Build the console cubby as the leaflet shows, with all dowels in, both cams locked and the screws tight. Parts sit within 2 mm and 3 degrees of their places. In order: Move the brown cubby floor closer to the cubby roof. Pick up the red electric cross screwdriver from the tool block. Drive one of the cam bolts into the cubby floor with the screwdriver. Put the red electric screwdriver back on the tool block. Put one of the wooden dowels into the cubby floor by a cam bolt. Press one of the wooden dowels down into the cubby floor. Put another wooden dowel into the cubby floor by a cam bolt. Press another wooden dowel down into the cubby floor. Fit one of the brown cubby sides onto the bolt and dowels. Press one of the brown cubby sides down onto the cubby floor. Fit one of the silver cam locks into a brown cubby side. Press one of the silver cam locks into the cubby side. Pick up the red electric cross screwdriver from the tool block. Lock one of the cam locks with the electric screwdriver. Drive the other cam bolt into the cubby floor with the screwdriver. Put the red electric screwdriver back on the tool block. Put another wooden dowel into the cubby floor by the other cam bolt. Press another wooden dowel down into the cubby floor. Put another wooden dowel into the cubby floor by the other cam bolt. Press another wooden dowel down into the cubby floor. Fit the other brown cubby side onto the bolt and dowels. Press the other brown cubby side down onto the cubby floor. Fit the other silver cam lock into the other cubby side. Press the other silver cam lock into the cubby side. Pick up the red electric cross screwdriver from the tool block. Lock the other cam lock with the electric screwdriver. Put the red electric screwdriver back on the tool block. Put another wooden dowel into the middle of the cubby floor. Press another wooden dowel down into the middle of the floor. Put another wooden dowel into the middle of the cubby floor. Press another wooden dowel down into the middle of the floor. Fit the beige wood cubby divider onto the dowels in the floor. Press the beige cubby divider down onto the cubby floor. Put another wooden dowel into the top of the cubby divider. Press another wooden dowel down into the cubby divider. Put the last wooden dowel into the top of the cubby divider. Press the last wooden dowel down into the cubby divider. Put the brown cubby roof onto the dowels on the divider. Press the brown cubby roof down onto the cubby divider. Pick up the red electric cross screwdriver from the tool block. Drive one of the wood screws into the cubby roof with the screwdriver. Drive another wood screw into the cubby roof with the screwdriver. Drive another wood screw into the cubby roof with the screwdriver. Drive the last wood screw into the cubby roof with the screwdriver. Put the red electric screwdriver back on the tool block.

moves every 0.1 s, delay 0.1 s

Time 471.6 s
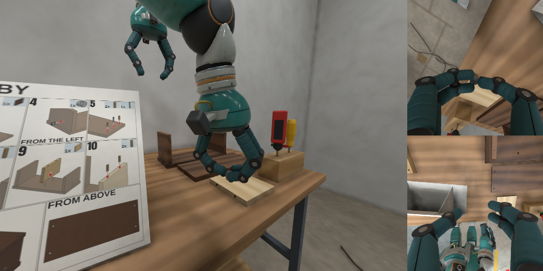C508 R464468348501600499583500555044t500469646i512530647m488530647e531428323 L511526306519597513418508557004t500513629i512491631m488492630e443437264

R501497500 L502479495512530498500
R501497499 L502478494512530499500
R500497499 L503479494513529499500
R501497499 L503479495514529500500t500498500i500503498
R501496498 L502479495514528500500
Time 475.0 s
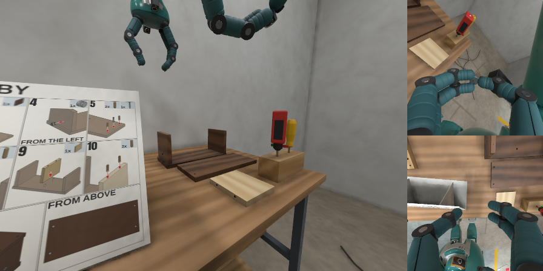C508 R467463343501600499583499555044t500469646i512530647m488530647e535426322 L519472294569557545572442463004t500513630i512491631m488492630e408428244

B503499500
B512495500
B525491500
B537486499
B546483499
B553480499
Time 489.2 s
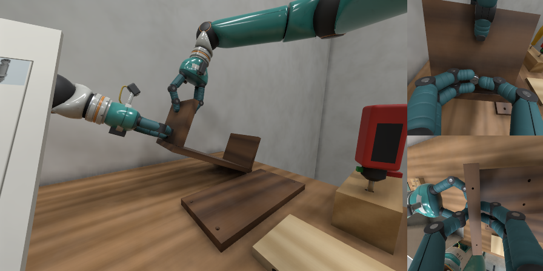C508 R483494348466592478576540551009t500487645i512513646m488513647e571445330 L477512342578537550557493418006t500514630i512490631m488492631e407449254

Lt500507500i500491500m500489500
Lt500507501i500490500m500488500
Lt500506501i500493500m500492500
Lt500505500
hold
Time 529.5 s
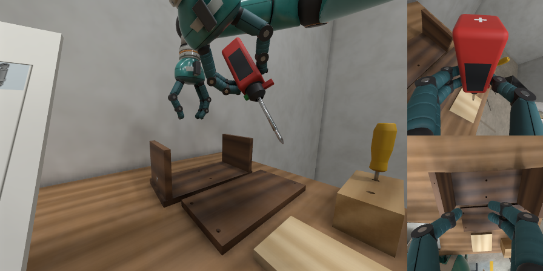C508 R490497352499600500583501555043t500469645i512530646m488530646e561439330 L520482315567560543574449456035t500527645i512474646m488475646e414443256

Lt500464483i500530488 B499500500
B492498500
R500499500 B479494500
B464490500
B453487500
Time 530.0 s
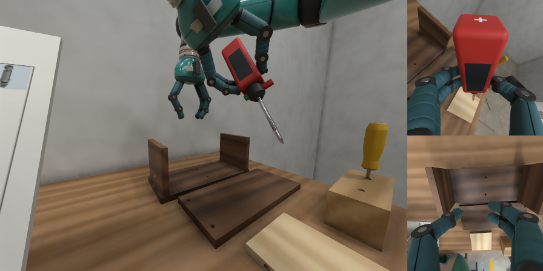C508 R490497352500600500583500555043t500469645i512530646m488530646e560439330 L520482316567560543574449456035t500527645i512474646m488475646e413443257

B446485501
B445484501
B450486500
B459488500
B470492500
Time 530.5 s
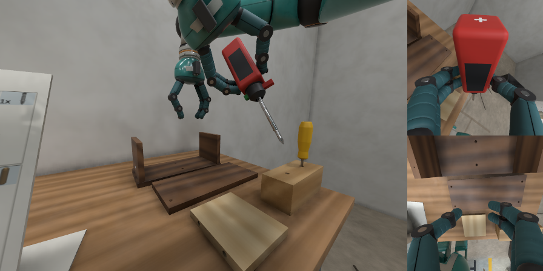C508 R489497352499600500583501555043t500469645i512530646m488530646e558439332 L520482315567560543574449456035t500527645i512474646m488475646e411443258

B485496500
hold
hold
hold
hold
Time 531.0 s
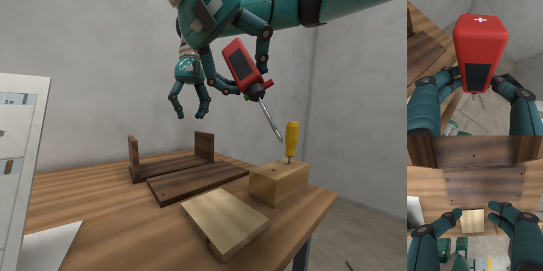C508 R489497352499600500583500555043t500469645i512530646m488530646e561439329 L520482316567560543574449456035t500527645i512474646m488475646e414443255

hold
hold
hold
hold
hold
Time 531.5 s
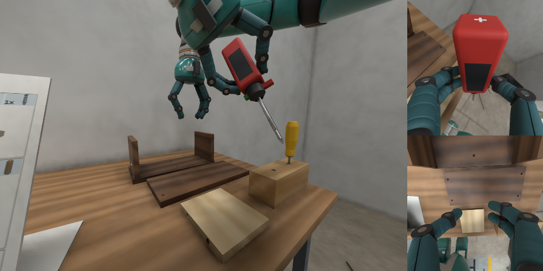C508 R489497352499600500583500555043t500469645i512530646m488530646e561439330 L520482316567560543574449456035t500527645i512474646m488475646e414443256

L503500501502502501500
L507501504505504502500
L514503510510507503500
L520505515515510504500
L527507518518512506500
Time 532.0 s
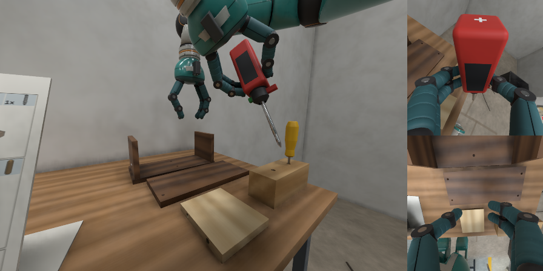C508 R489497352499600500583500555043t500469645i512530646m488530646e561439330 L525483319569558544572457445035t500527645i512474646m488475646e417445258

L532507521521514507500
L534507522523514508500
L531508522522513508500
L524510517517510506500e525507509
L516512512512506504500
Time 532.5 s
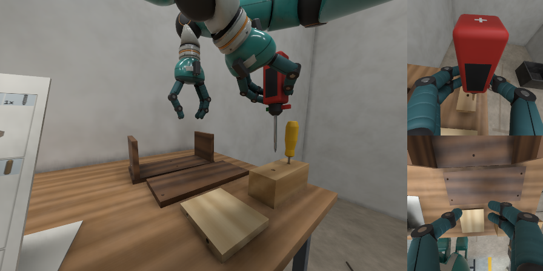C508 R489497352499600500583500555043t500469645i512530646m488530646e561439330 L542488330573550547558493419035t500527645i512474646m488475646e432451266

L508511506506503502500
L502511501502501500500
L499507500
Lt500464484m500531487
hold
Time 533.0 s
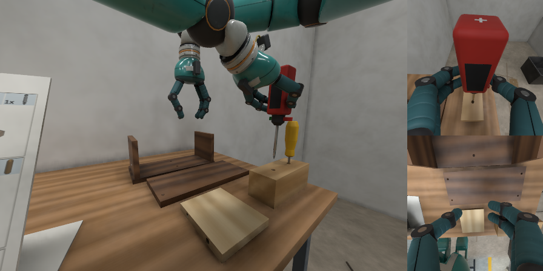C508 R489497352499600500583500555043t500469645i512530646m488530646e561439330 L545493332574547548554501416035t500527645i512474646m488475646e436454268

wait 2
L499505501499500499500
L499510502499500498500
L499513501
L500512500
L500512500
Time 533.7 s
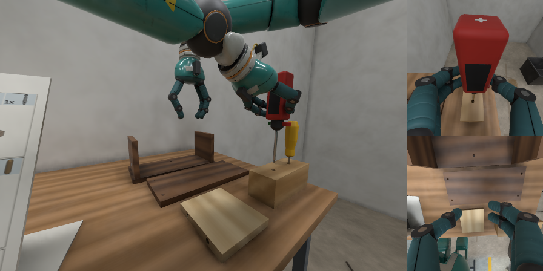C508 R489497352499600500583500555043t500469645i512530646m488530646e561439330 L544497333575546548554499416035t500527645i512474646m488475646e436458268

L500512500
L500514500
L499517500
L499523500
L500526500
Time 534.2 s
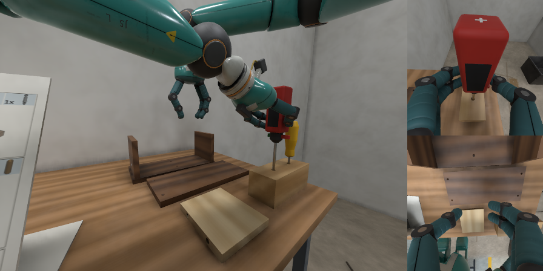C508 R489497352499600500583500555043t500469645i512530646m488530646e561439330 L544505333575546548554499416035t500527645i512474646m488475646e436464269

L500522499
L500514499
L500510499
L500508500
hold
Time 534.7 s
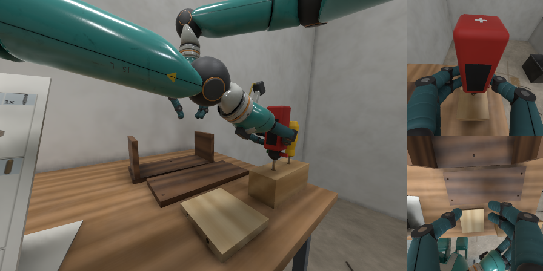C508 R489497352499600500583500555043t500469645i512530646m488530646e561439330 L545515333575546548554499416035t500527645i512474646m488475646e436473269

hold
L500499499
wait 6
L501499499
hold
hold
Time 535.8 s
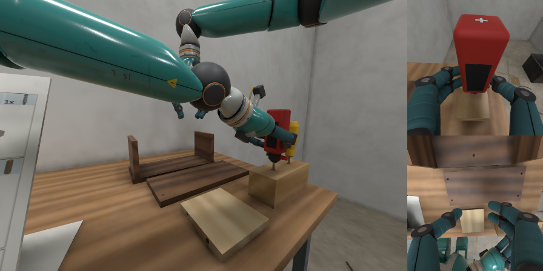C508 R489497352499600500583500555043t500469645i512530646m488530646e561439330 L545516333575546548554499416035t500527645i512475646m488475646e436474269

L500499499
L500500499t500481494i500516495m500517495
Lt500501500i500501500m500501500
Lt500501500i500499500m500499500
Lt500502500i500497500m500498500
Lt500502500i500496500m500497500
Lt500507500i500492500m500492500
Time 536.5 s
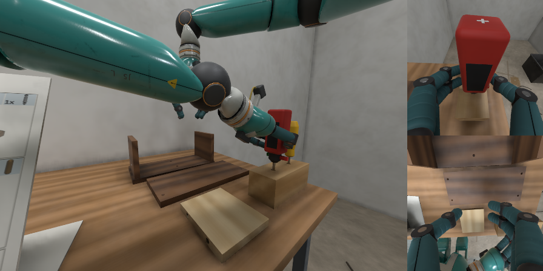C508 R489497352499600500583500555043t500469645i512530646m488530646e561439330 L545516332575546548554499416041t500530646i512472646m488472646e436474269

Lt500508500i500492500m500491500
Lt500506500m500494500
hold
Li500499500
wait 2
R499500500
R494498501501498502500
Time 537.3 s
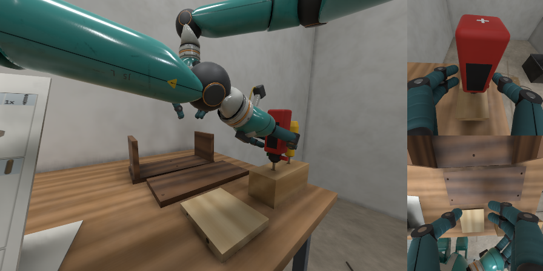C508 R489497352499600500583500555043t500469645i512530646m488530646e561439330 L545516332575546548554499416057t500538646i512464646m488464646e436474269

R485496502504495505500 Lm500500501
R474493502506492508500
R462488502509488511500e489494499
R452482501511485515500e487492498
R443476498514482518500e486493498
